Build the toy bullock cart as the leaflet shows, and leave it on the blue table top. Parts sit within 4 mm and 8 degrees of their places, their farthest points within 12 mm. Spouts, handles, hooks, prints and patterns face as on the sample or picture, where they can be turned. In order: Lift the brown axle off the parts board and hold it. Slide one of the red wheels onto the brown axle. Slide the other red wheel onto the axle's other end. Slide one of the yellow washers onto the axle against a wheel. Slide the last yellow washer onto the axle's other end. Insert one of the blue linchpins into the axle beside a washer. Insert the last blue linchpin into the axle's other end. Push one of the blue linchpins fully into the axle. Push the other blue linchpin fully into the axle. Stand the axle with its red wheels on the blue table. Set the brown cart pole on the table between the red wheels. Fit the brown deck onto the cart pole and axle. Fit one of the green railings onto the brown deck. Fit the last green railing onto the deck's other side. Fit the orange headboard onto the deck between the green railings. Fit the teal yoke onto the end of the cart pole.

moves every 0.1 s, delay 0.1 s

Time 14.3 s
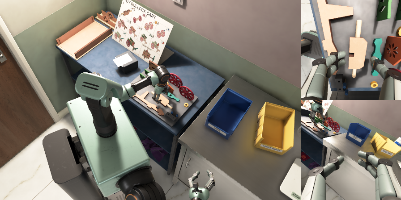C556 R566801342532529590589458482033t500474645i512525646m488525646e487767240 L519830468499600499571501571060t500557645i512480647m488480647e450778431

L499515499
L499513500
L499508500
hold
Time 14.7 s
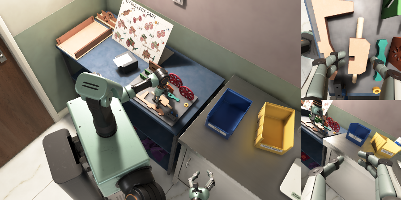C556 R566801342532529590589458482033t500474645i512525646m488525646e487767240 L519835468499600499571501571060t500557645i512480647m488480647e450779430

L499499499
hold
Lt500487500i500509500m500509500
Lt500476501i500515495m500515495
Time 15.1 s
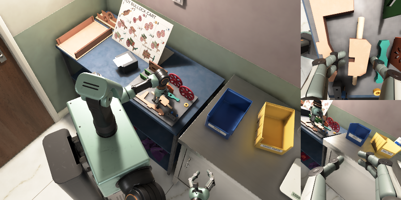C556 R566801342532529590589458482033t500474645i512525646m488525646e487767240 L519836468499600499571501571060t500557645i512480647m488480647e450779429

Lt500480501i500515494m500515494
Lt500474496i500515494m500515494
Li500514494m500514494
Li500514494m500514494
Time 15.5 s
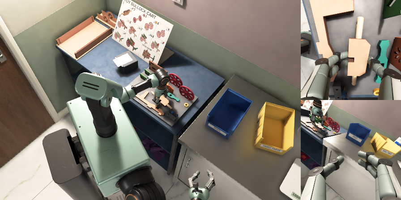C556 R566801342532529590589458482033t500474645i512525646m488525646e487767240 L519836468499600499571501571042t500547646i512487645m488487645e450779430

Li500516493m500516493
hold
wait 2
L499491500
L499484500
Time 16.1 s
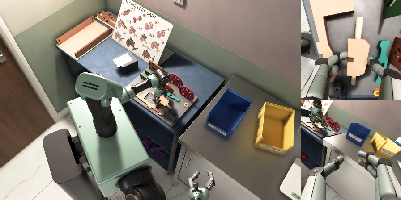C556 R566801342532529590589458482033t500474645i512525646m488525646e487767240 L519836468499600499571501571042t500545646i512486646m488486646e450779430

L499482500
L499483500
L500489499
L500496499
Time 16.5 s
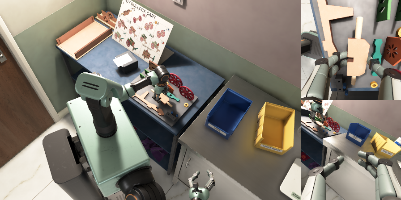C556 R566801342532529590589458482033t500474645i512525646m488525646e487767240 L519829468499600499571501571042t500545646i512486646m488486646e449778431

hold
hold
L501492498500500498500
L505484494500499496500
L513476487501499493500
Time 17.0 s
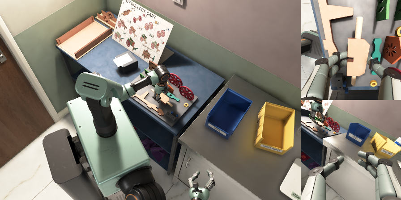C556 R566801342532529590589458482033t500474645i512525646m488525646e487767240 L520828468500600499571500571042t500545646i512486646m488486646e449778432

L521472480502499490500
L527472475501498488500
L530473473501498488500
L530475472502498488500
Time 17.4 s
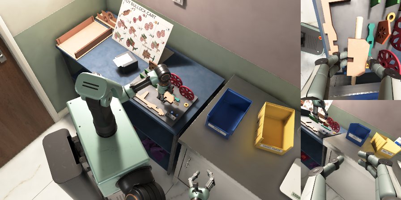C556 R566801342532529590589458482033t500474645i512525646m488525646e487767240 L528817460514599501568489572042t500545646i512486646m488486646e450779428

L527480473502498488500
L519487479501499490500
L511493486500499493500
L504498494
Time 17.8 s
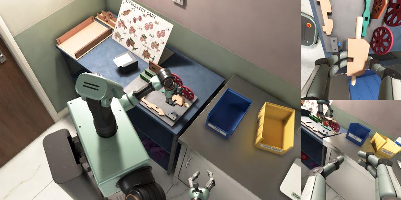C556 R566801341532529590589458482033t500474645i512525646m488525646e487767240 L540809450530595504564477573042t500545646i512486646m488486646e455783418

L500500498500500499500
hold
L499499500
hold
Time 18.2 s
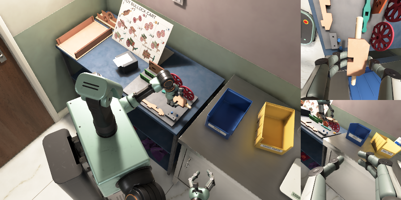C556 R566801342532529590589458482033t500474645i512525646m488525646e487767240 L542808448533594504563475574042t500545646i512486646m488486646e455783416

hold
hold
L499499501
hold
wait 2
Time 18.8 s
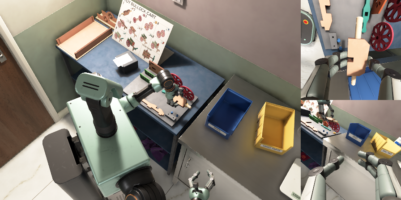C556 R566801341532529590589458482033t500474645i512525646m488525646e487767240 L542808448533594504563475574042t500545646i512486646m488486646e455783416

B501501502
B502504509
L499499500 B503508520
B504512531
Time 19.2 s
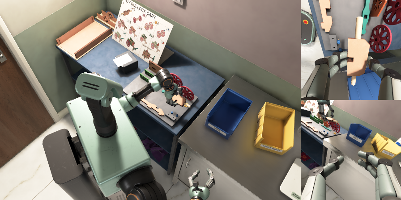C556 R566801344531529591589458483033t500474645i512525646m488525646e488767241 L540808450533594505561475575042t500545646i512486646m488486646e454783417

B506515541
B507519549
B508522558
B509526566
